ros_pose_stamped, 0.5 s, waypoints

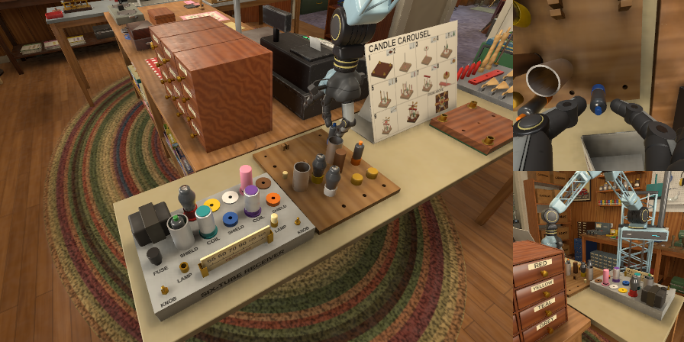R 627 -466 85, 0 -1 -100, 82 -58 0, 34, tips 0 -30 176, 30 124 157, 0 28 178, -30 125 157. Camera 398 239 560, 44 -59 -68, -82 -58 -3
pose: {position: {x: 0.6265, y: -0.4658, z: 0.0851}, orientation: {x: 0.888, y: 0.460, z: -0.002, w: 0.002}}
gripper: {position: 0.0342}
thumb: {thumb_x: 0.0000, thumb_y: -0.0297, thumb_z: 0.1763}
index: {index_x: 0.0303, index_y: 0.1243, index_z: 0.1570}
middle: {middle_x: 0.0000, middle_y: 0.0278, middle_z: 0.1780}
ring: {ring_x: -0.0303, ring_y: 0.1246, ring_z: 0.1569}

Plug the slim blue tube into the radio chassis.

pose: {position: {x: 0.6269, y: -0.4661, z: 0.0780}, orientation: {x: 0.888, y: 0.460, z: -0.001, w: 0.004}}
gripper: {position: 0.0064}
thumb: {thumb_x: 0.0000, thumb_y: -0.0152, thumb_z: 0.1730}
index: {index_x: 0.0303, index_y: 0.1230, index_z: 0.1589}
middle: {middle_x: 0.0000, middle_y: 0.0104, middle_z: 0.1734}
ring: {ring_x: -0.0303, ring_y: 0.1226, ring_z: 0.1584}
